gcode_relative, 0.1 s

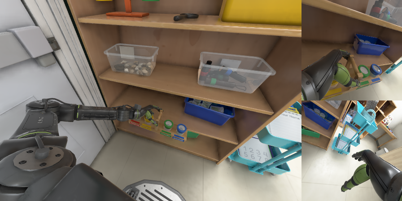R 194 -466 735, 0 0 -100, 99 -14 0, 96, tips 15 -12 123, 21 106 124, 4 106 125, -13 107 122, -28 104 102. L 488 190 480, 17 -77 -61, -99 -15 -8, 86, tips 14 2 125, 22 -103 125, 5 -97 126, -10 -43 56, -22 -41 51. Base. Head 28 43. Camera 93 38 1011, 65 34 -68, 46 -89 0

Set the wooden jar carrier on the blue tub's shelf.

T2 G91 G1 X5.6 Y7.9 Z0.4 A0.0 B0.0 C0.0 S71.8
